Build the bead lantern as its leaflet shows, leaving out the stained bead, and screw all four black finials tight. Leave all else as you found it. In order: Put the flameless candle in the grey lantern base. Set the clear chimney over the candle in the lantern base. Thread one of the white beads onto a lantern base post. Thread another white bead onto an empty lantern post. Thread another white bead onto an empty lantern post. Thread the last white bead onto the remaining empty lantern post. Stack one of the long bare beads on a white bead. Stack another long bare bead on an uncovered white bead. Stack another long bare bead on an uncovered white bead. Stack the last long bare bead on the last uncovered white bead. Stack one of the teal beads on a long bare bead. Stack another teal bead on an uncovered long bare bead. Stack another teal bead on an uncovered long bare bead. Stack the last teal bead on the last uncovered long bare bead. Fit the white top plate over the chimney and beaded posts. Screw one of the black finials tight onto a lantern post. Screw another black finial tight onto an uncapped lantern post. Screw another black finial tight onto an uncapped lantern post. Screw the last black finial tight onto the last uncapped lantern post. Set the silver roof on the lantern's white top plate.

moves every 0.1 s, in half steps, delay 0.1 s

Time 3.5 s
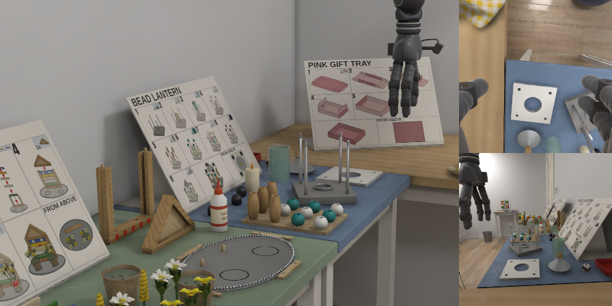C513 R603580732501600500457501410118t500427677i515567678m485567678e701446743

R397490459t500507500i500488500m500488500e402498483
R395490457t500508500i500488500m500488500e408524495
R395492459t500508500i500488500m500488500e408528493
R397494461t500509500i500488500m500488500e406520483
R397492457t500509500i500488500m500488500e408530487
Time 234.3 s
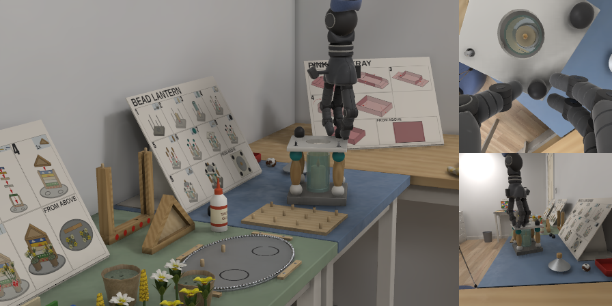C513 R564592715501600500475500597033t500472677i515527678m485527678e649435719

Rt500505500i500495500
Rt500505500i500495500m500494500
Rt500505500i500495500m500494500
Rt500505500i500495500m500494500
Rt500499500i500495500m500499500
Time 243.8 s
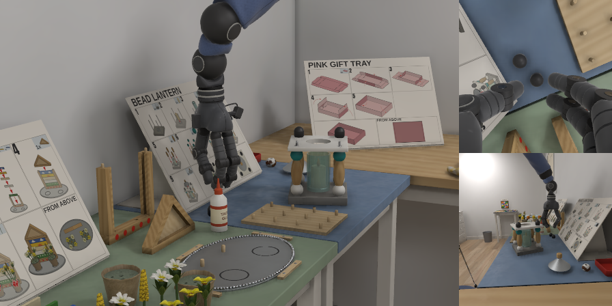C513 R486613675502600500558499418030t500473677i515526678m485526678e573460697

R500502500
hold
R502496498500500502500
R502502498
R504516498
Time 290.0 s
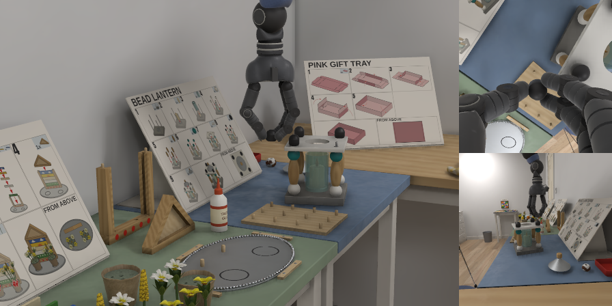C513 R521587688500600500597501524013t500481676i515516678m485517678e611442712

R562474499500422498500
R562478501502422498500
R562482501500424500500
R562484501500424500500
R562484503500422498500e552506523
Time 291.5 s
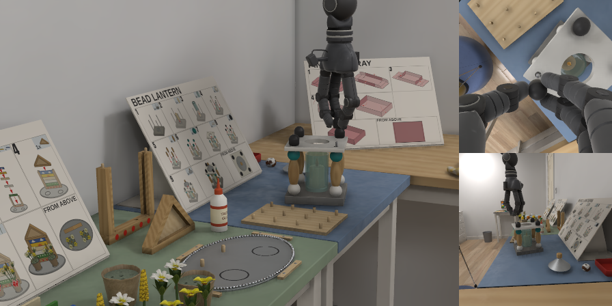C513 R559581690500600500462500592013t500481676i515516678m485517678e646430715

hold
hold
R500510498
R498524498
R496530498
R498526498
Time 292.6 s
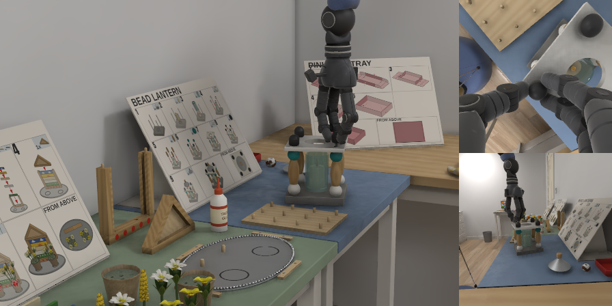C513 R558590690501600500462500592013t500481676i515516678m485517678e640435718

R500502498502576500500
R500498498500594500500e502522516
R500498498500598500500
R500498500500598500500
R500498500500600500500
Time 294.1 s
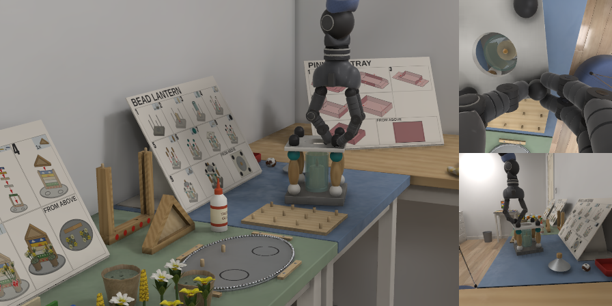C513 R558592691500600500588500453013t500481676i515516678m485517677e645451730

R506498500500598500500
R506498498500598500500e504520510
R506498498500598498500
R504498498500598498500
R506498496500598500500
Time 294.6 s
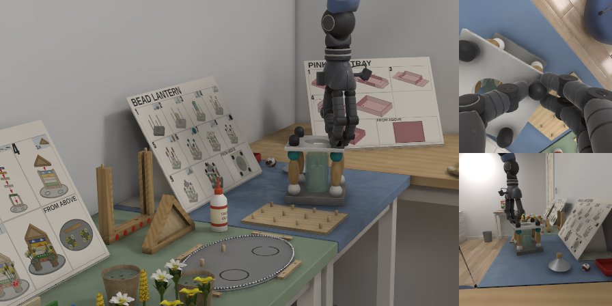C513 R558592691500600500517500401013t500481676i515516678m485517677e647456733

R506498496502598500500
R504498496500598500500
R504498496500598500500
R504498496500598500500
R504498494500598498500
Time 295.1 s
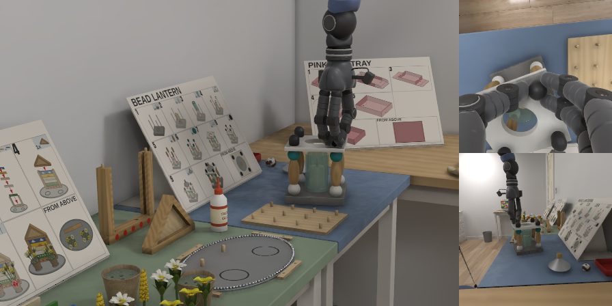C513 R559592691499600500433499425013t500481676i515516678m485517677e649462736

R502498494500600498500e496516506
R502498494500600500500
R502496494500598500500
R502496496500596500500
R500498496500596498500
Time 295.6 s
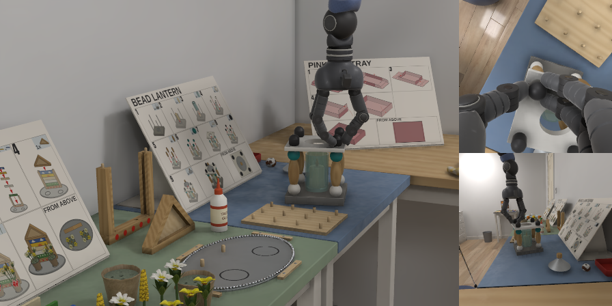C513 R559592691500600500401500515013t500481676i515516678m485517677e649467739

R500498496500566498500
R502496496500528500500
hold
hold
Rt500511496i500492497m500491497
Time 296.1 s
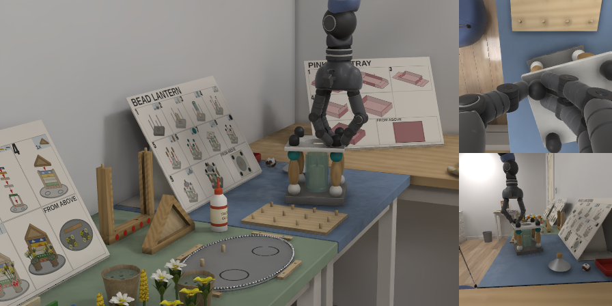C513 R559592690500600500414500552013t500481676i515516678m485517677e649469739

Rt500505499i500496499m500496499
Rt500499500i500501500m500501500
Rt500498500i500502500m500502500
Rt500497500i500503500m500503500
Rt500496500i500504500m500504500
R500498498t500490500i500513500m500511500
Rt500490500i500514500m500513500
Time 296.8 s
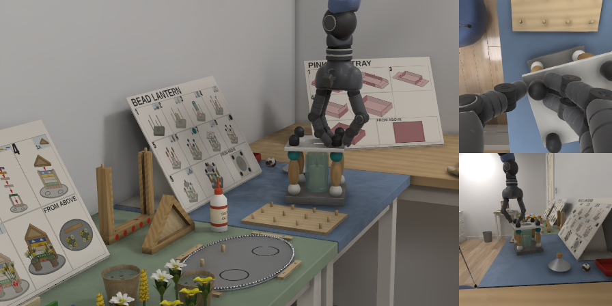C513 R559592690500600500414500551022t500477676i515520678m485522678e649469739

Ri500510500m500509500
Ri500504500
R502496498500498500500
R504492498500468500500t500499500m500499500
R504486500500430500500
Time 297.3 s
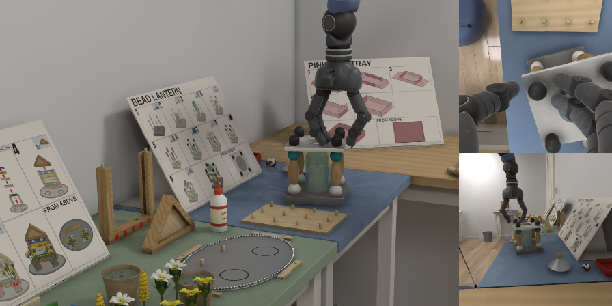C513 R559592690500600499413500549042t500468676i515532678m485532678e648469739

R504484500500408500500
R502490500500404500500
R502496500500404500500e498482492
R502498500500404502500
R502496500500402502500
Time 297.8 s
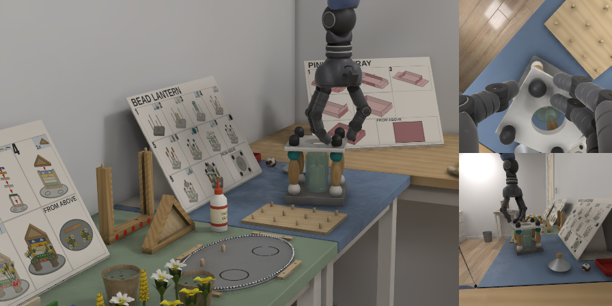C513 R559590691500600500408500460042t500467676i515532678m485531678e649463737

R502496500500402500500
R502496500500404500500
R500498500500404500500
R500498500500404502500
R500496498500402502500e496482490
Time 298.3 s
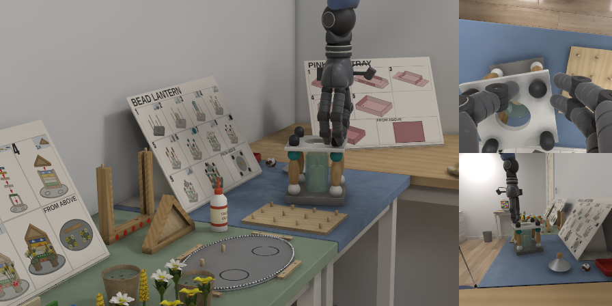C513 R559590691501600500466500406042t500467676i515532678m485531678e648459735

R500496498500402502500
R500496498500404500500
R500498498500404500500
R500496500500402500500
R500496498500404502500
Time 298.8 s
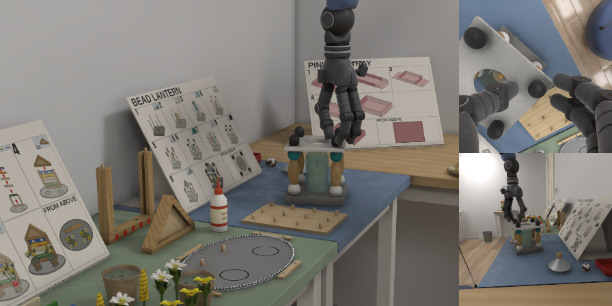C513 R558590692501600500559499420042t500467676i515532678m485531678e646453731

R500496496500404502500
R500496496500402502500e494482488
R500496496500404500500
R500496496500404500500
R500498496500402500500
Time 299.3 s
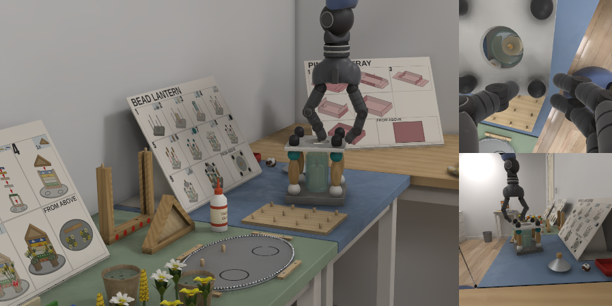C513 R558590691501600500599499487042t500467676i515532678m485531678e645448728

R502498496500404502500
R504496496500404502500
R502494496500404500500e496482488
R502496496500404500500
R502498494498402500500
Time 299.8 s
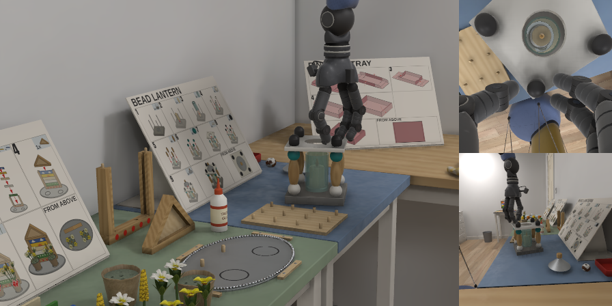C513 R558590691500600500566499575042t500467676i515532678m485531678e642442723

R504498496498404500500
R504496498500402502500e494482484
R504496496500404502500
R504500496500402500500
R504504498500404500500
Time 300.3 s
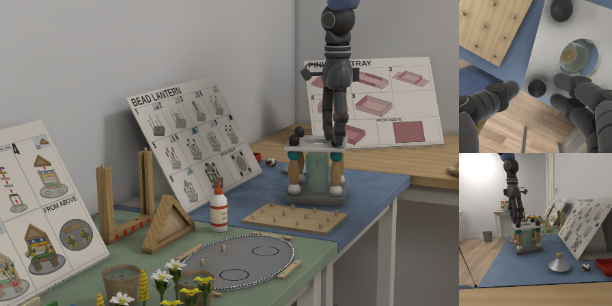C513 R558590690500600500482500598042t500467676i515532678m485531678e640436719

R504504498500430500500
R504500498500466500500
hold
hold
Ri500499500
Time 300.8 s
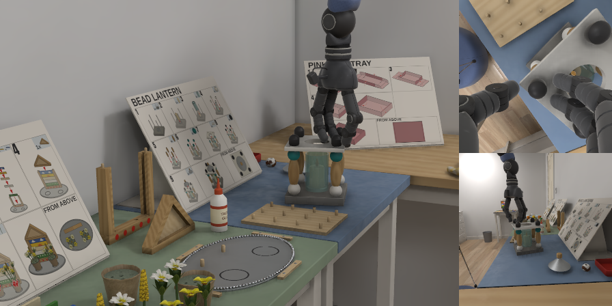C513 R558591690500600500452500588042t500467676i515532678m485531678e640435718

Rt500504500i500495500m500495500
hold
Rt500504500i500495500m500495500
Rt500504500i500495500m500495500
Rt500504500i500495500m500495500
Rt500504500i500495500m500495500
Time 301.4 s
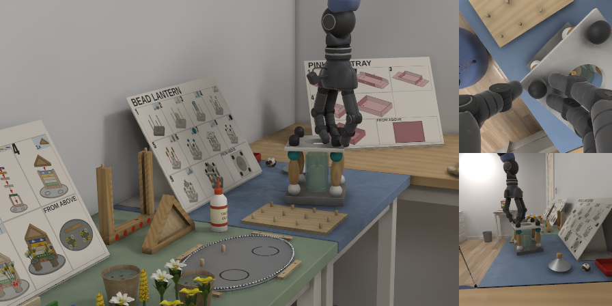C513 R558591690500600500452500588030t500472676i515525678m485525678e640435718

Rt500504500i500495500m500495500
Rt500504500i500495500m500495500
Rt500504500i500495500m500495500
Rt500504500i500495500m500495500
Rt500504501i500499500m500501500
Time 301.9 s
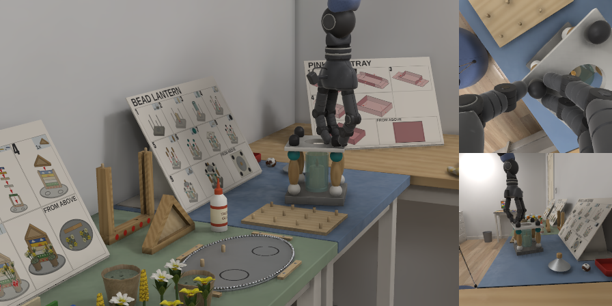C513 R558591690500600500452500588018t500479676i515519679m485519678e640435718

Rt500501500i500498499m500498499
Rt500505498i500494498m500494498
Rt500510495i500489496m500489496
Rt500513494i500488495m500487495
hold
R500496498500524502500t500513495i500489496m500488496
R500496498500564502500
R498496498500590500500
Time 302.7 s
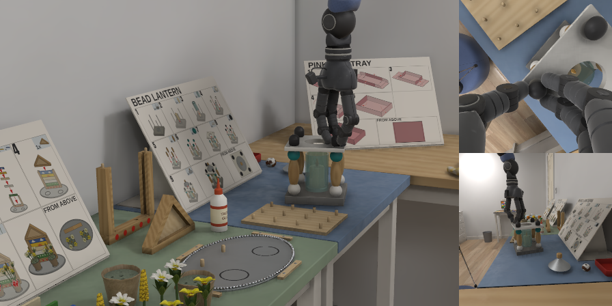C513 R558591690500600500463500593014t500480676i515516678m485517678e640436719

R498498498500598500500e500522516
R498498498500598500500
R500496500500596500500
R500498500500596500500
R500498500502596500500
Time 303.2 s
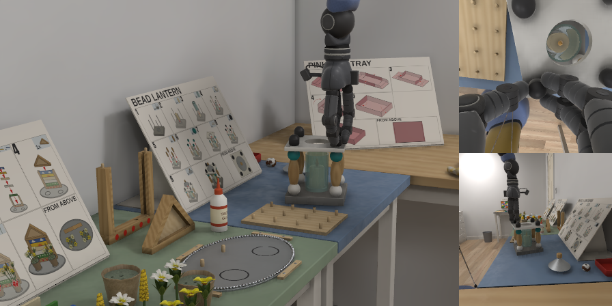C513 R558591690500600500549500587014t500480676i515516678m485517678e642441723

R500496500502596500500
R500498502500596500500
R500498502500598500500e506524516
R502496502500596500500
R502498502502598500500
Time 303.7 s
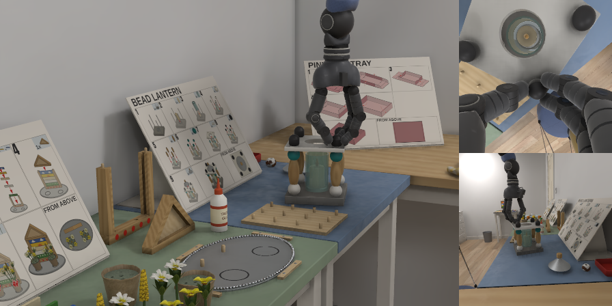C513 R558591691500600500600500508014t500480676i515516678m485517678e644448728

R502498502502598500500
R504498500502598498500
R504498500500596500500
R504498500500596500500e506522514
R506498500500598500500
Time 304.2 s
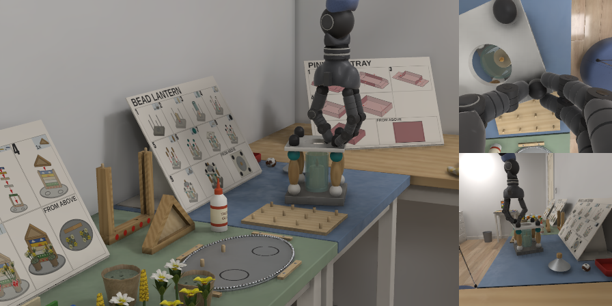C513 R558591691500600500575500434014t500481676i515516678m485517678e646453731

R506498500502596498500
R506498498502596498500
R504498498500598500500
R506498498500596500500
R506498498500598500500
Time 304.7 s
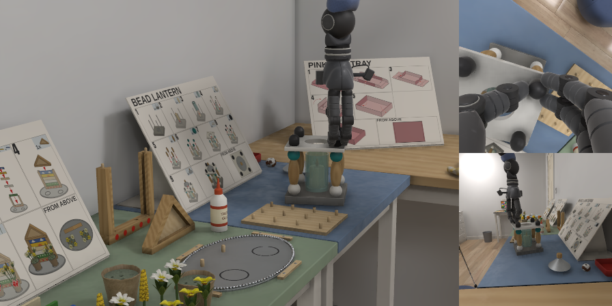C513 R558591691500600500486500401014t500481676i515516678m485517678e648459735

R504498496500598498500
R504498496500598498500e500518508
R504498496500596500500
R504498494502596500500
R504498494500596498500
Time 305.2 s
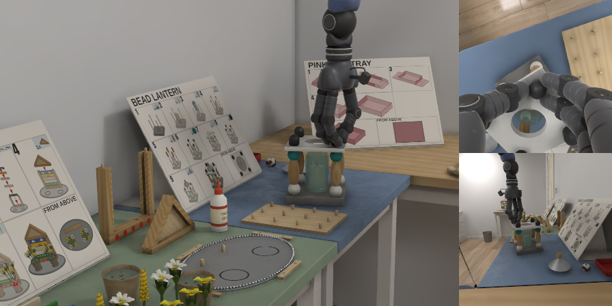C513 R559591691500600500419499441014t500481676i515516678m485517678e649462736

R502498494500598498500
R502498494500598500500
R502498494500598500500
R500498496500598500500
R500498496500578500500
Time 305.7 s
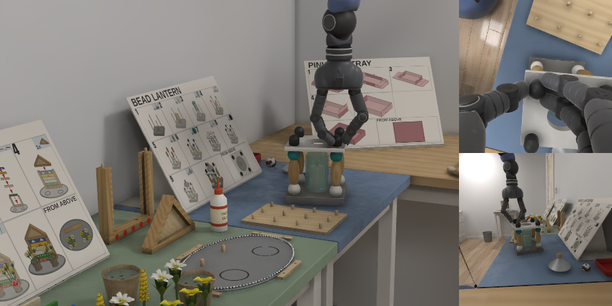C513 R559591691500600500404500526013t500481676i515516678m485517678e649467738

R500498496500542500500
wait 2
Rt500511496i500492498m500491497
Rt500504499i500497499m500496499
Rt500499500i500501500m500501500
Rt500498500i500502500m500502500
Rt500497500i500503500m500503500
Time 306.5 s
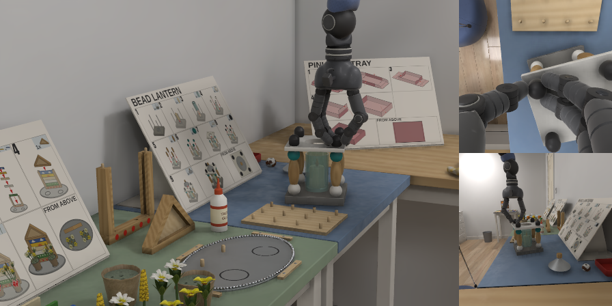C513 R559591690500600500414500551015t500480676i515517678m485518678e648469739

Rt500496500i500504500m500504500
Rt500488500i500513500m500513500
Rt500490500
Rt500493500m500509500
Rm500503500
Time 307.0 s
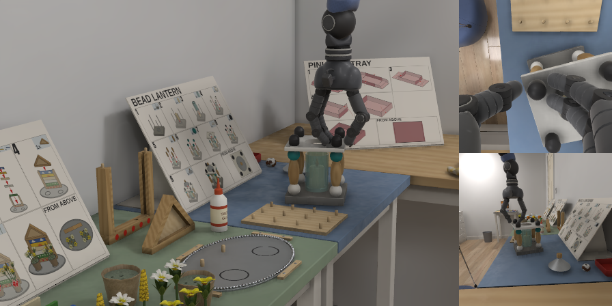C513 R559592690500600500414500551036t500469676i515527678m485529678e648469739

R502496498500496500500i500502500
R504492498500464500500
R504488498500428502500e508486496
R504490500500408502500e504482492
R504494500500404500500e500486494
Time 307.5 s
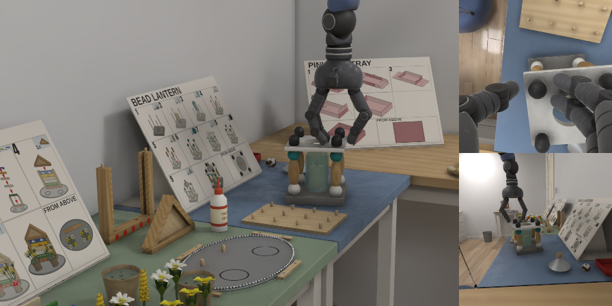C513 R559590690500600500402500519042t500467676i515532678m485532678e649466738

R502496500500402500500
R502496500500404500500
R502498502500402500500
R502498500500402500500
R500496500500404502500
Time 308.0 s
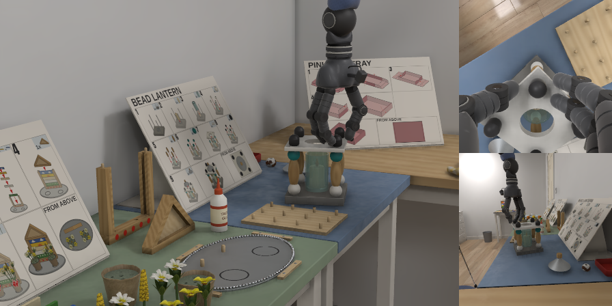C513 R559590691500600500419500442042t500467676i515532678m485532678e649462736

R502496500500404502500
R502496500500404500500
R500496498500404500500
R498496498500402502500e494482488
R500498500500404502500
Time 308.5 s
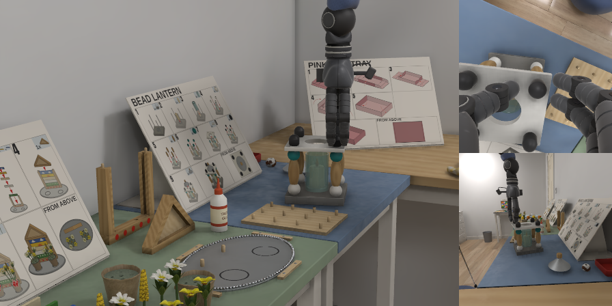C513 R559590691500600500503499400042t500467676i515532678m485532678e647456733

R500496498500404500500
R500496498500404500500
R498496498500402502500
R500498496500404502500
R502496496500404500500
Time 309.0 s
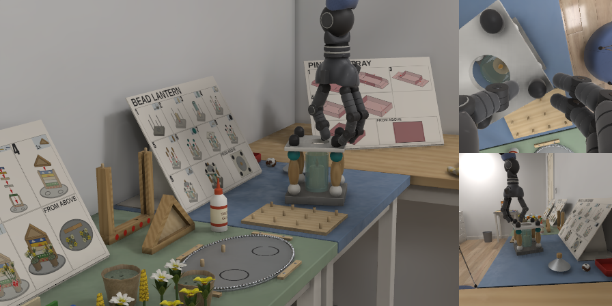C513 R558590692500600500574500433042t500467676i515532678m485532678e646452731

R500496496500404500500e492480488
R500496496500402502500
R502498496500402502500
R502498496500404500500
R502496496500404500500
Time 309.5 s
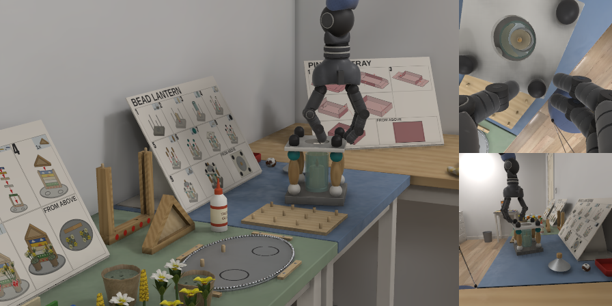C513 R558590691500600500599500516042t500467676i515532678m485532678e644447727

R500496494500402500500e494482488
R502496496500404500500
R504496496498404500500
R504496496498404502500
R504496498500402502500e496484488
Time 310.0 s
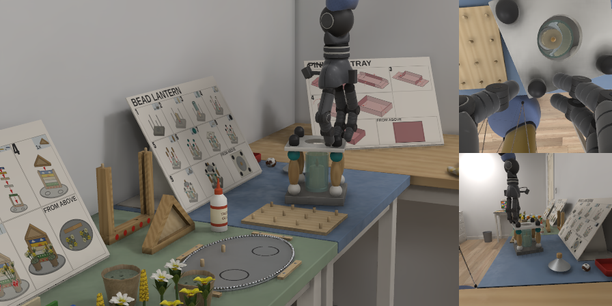C513 R558590690501600500542500591042t500467676i515532678m485532678e642441723

R504498496500404500500
R504502496500404500500
R504504498500406500500
R504504500500432500500
R502500496500468500500
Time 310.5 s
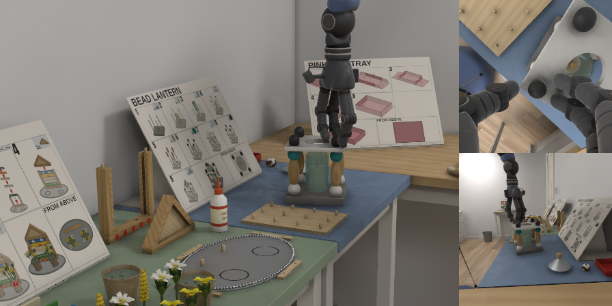C513 R558591690500600500465500594042t500467676i515532678m485532678e640437719

hold
R502496498
Rt500501500i500498500m500498500
Rt500505500i500495500m500494500
hold
Rt500505500i500495500m500494500
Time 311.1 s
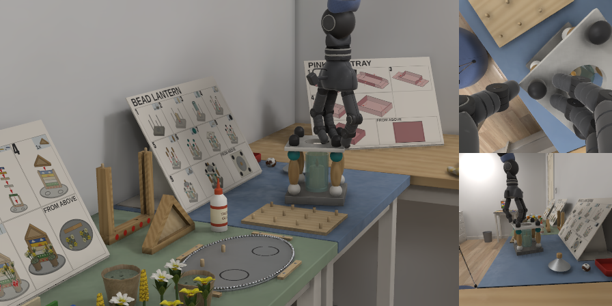C513 R558592690500600500452500588039t500468676i515530678m485530678e639436719

Rt500505500i500495500m500494500
Rt500504500i500495500m500494500
Rt500504500i500495500m500494500
Rt500504500i500495500m500494500
Rt500504500i500495500m500494500
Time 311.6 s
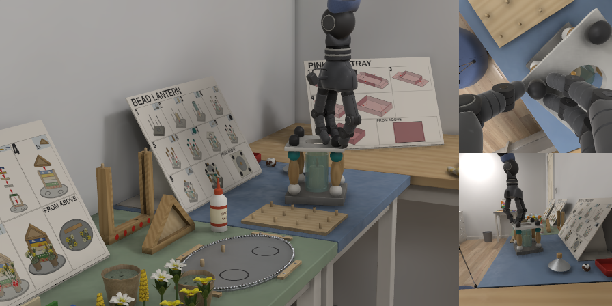C513 R558592690500600500452500588024t500476676i515523678m485521678e639436719

Rt500504500i500495500m500499499
Rt500501500i500495500m500500499
Rt500499500i500495500
Rt500504499i500497499m500495499
Rt500509497i500495498m500491498
R502496496500502502500t500511496i500494497m500490497
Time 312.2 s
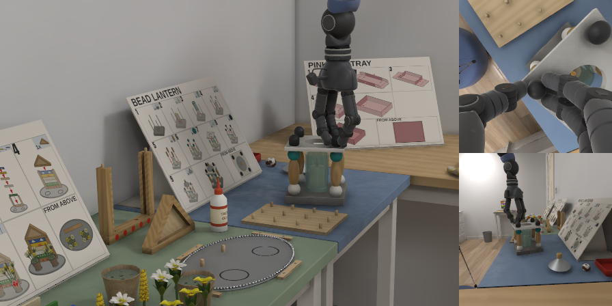C513 R558592690500600500452500588016t500479677i515517679m485518678e639436719

R502496498500528502500i500493497
R500496498500566500500t500511496i500492497m500490497e504516514
R500496498500590500500t500512495i500491496m500489496
R498496498500598500500t500514495i500490496m500488496
R500496500500598500500
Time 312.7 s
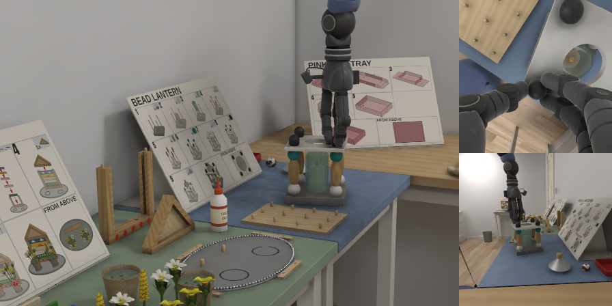C513 R558592690500600500499500600014t500480676i515516678m485517678e641439721

R500496500500598500500e504522516
R500496500500596500500
R500496500500598500500
R500496500502598500500
R500496502502596500500
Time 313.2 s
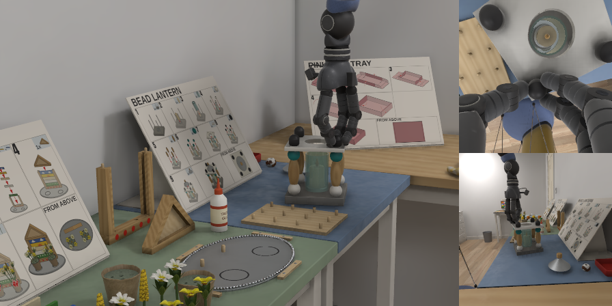C513 R558592691500600500578500563013t500480676i515516678m485517678e643444725

R500496502500598500500
R502496502500596500500
R502496502502598500500e502520512
R504496502502598500500
R504498500500598500500
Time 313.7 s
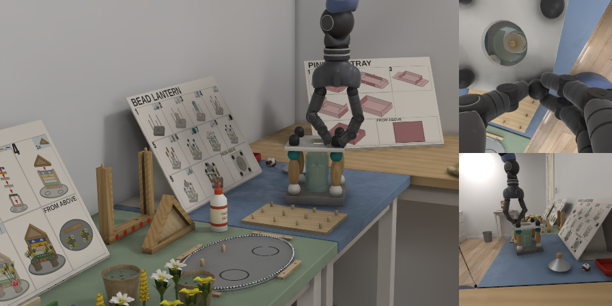C513 R558592691500600500598500479013t500481676i515516678m485517678e644450729

R504498500500596500500
R504496500502596498500
R504496500502596498500e500518510
R506498500500596500500
R506496498500598500500
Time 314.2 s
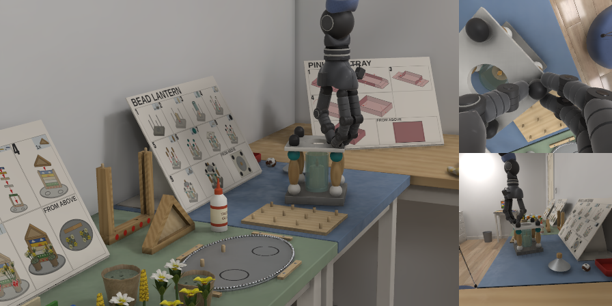C513 R558592692500600500537500407013t500481676i515516678m485517678e647456733

R506496498500598500500
R506498498500598498500
R506496496500598498500e500518510
R504498496502596498500
R504498496502596500500
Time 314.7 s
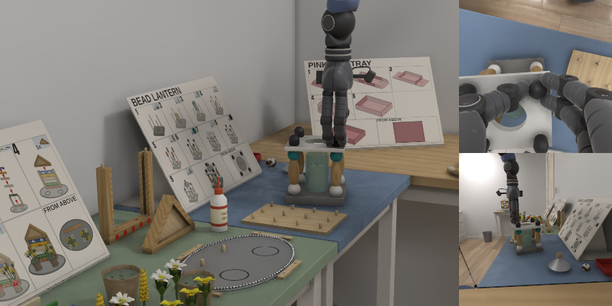C513 R559592691500600499458500409013t500481676i515516678m485517678e648461735

R504496496500596500500
R504496496500598500500
R502498494500598500500
R502498494500596500500
R502496496500596500500
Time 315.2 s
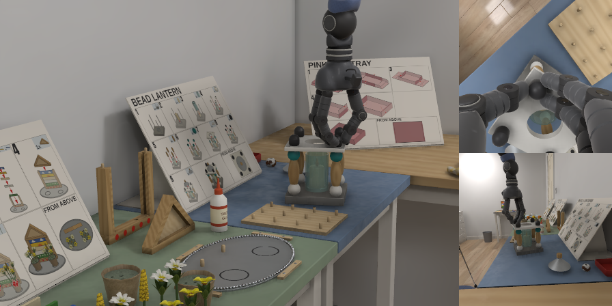C513 R559592691500600500403500475013t500481676i515516678m485517678e649466738

R500498496500598498500
R500498496500596498500e496514504
R500496496500574500500
R500496496500538500500
R502498498500510500500
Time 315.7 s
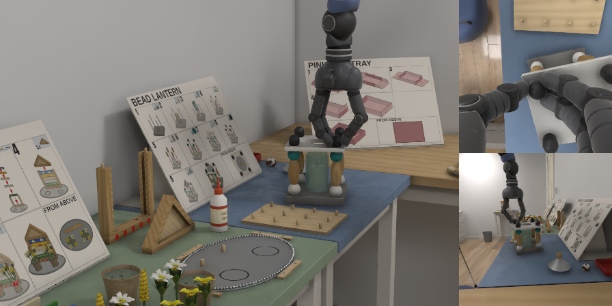C513 R559592690500600500413500550013t500481676i515516678m485517678e649469739

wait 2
Rt500507497i500495498m500494498
Rt500499500i500499500m500499500
Rt500498500i500502500m500501500
Rt500498500i500503500m500503500
Rt500497500i500504500m500504500
Rt500492500i500509500m500510500
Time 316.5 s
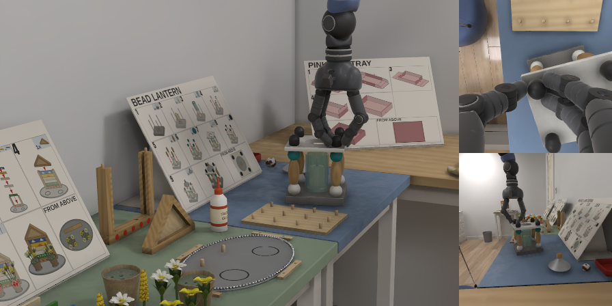C513 R559592690500600500414500551018t500478677i515519678m485519678e648469739

Rt500489500i500514500m500515499
Ri500511500m500511499
Rm500505500
hold
R502494498500480500500
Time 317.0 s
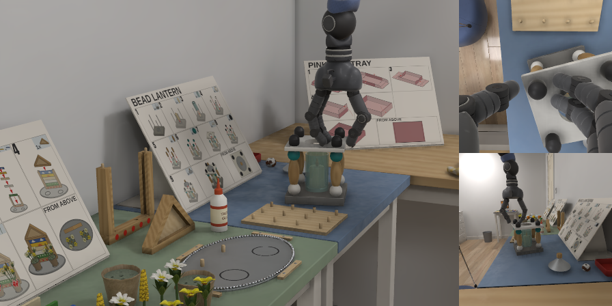C513 R559592690500600500414500551042t500467677i515531678m485532678e648469739

R502490498500442500500
R504488500500414502500
R504490500500404502500
R504494500500402500500
R502498500500402500500
